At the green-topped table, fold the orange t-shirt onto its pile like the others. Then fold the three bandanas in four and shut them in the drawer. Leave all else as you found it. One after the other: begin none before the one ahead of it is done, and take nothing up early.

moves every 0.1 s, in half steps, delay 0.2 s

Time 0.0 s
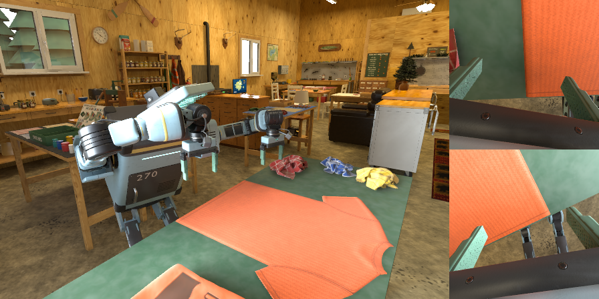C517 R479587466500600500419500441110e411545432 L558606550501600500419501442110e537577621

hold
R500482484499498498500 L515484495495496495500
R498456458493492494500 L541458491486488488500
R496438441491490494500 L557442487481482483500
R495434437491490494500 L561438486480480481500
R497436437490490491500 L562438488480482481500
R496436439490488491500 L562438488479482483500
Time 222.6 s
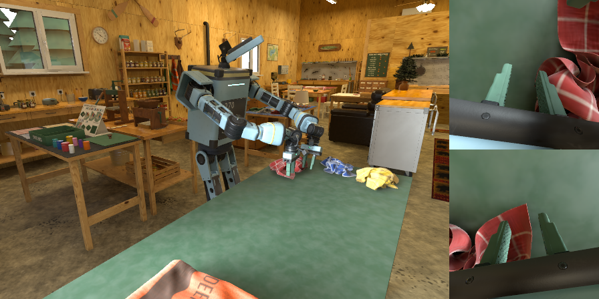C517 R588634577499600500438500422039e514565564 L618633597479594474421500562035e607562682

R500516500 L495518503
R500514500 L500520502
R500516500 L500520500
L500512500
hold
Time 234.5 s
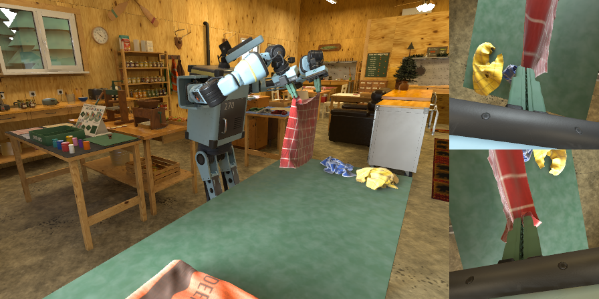C517 R582528552550585514574466442002e489521536 L629528613499585447426535557001e621517709

B496482500
B495480500
B494477500
B493474500
B493472500
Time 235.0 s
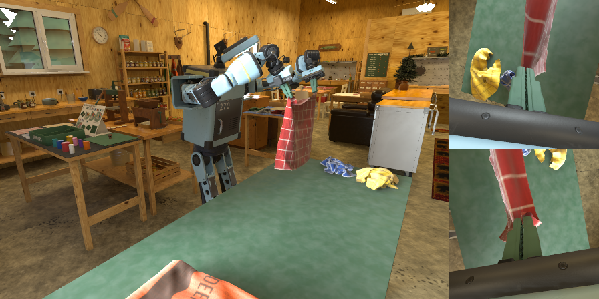C517 R575528546550585514574466442002e483521532 L622528607499585447426535557001e615517704

B492470500
B491467499
B491465499
B491464500
B491464500
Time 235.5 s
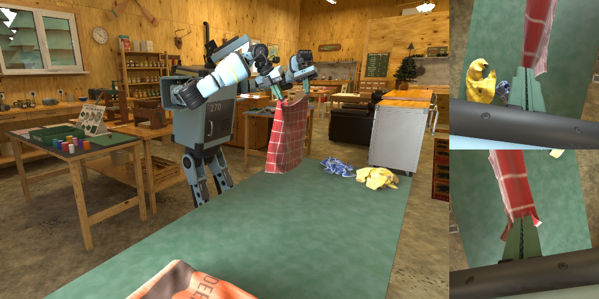C517 R559528534550585514574466442002e466521519 L607528595499585447426535557001e599517692

B490463500
B490462500
B490461500
B490461500
B490462500
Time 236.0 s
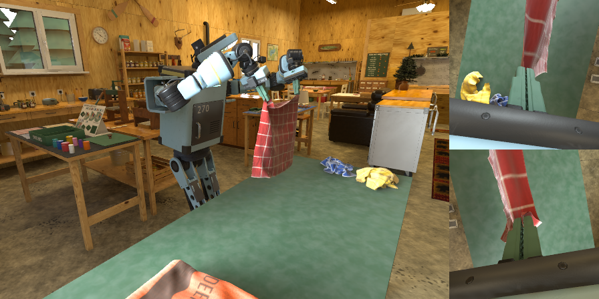C517 R544528523550585514574466442002e453522509 L591528584499585447426535557001e585517681

B490463500
B491464500
B491466500
B492467499
B492469499
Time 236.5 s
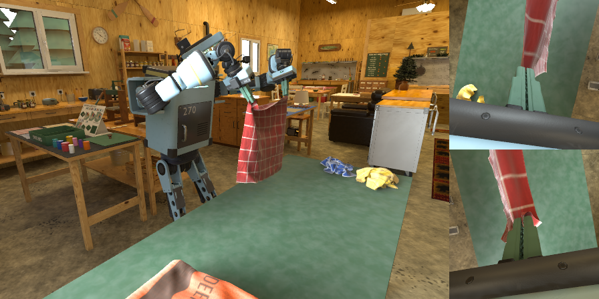C517 R527528510550585514574466442002e436522496 L574528570499585447426535557001e568517668

B492471500
B493474500
B494476500
B495479500
B495482500
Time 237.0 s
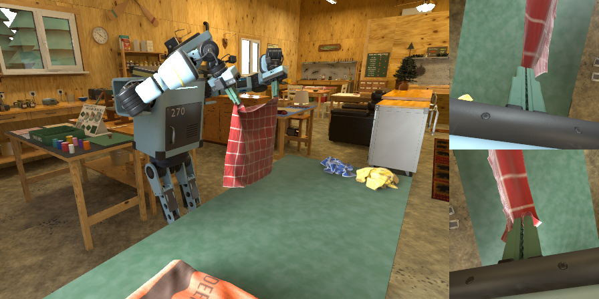C517 R512528499550585514574466442002e420521484 L560528559499585447426535558001e553517656

B496486500
B497489500
B498492500
B499495500
L502500500
